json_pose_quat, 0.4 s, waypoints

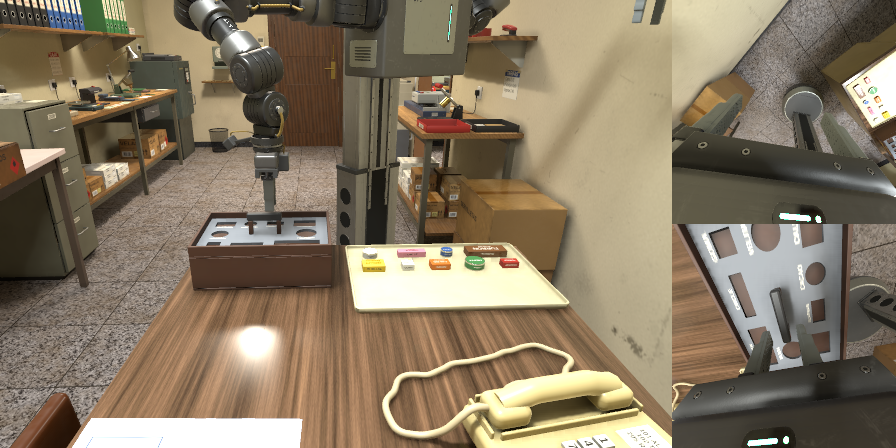R 220 -590 167, 0 -1 -100, -83 56 0, 34. L 537 376 567, 0 0 -100, 0 -100 0, 110. Base. Camera 1045 -1031 489, -74 56 -37, 60 80 0
{"right": {"position": [0.220, -0.590, 0.167], "rotation": [0.002, 0.467, -0.884, 0.002], "gripper": 0.034}, "left": {"position": [0.537, 0.376, 0.567], "rotation": [0.000, -1.000, 0.000, 0.000], "gripper": 0.110}, "base": [0.000, 0.000, 0.000]}

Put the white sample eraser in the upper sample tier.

{"right": {"position": [0.274, -0.518, 0.164], "rotation": [0.004, 0.467, -0.884, 0.001], "gripper": 0.045}, "left": {"position": [0.538, 0.377, 0.567]}}
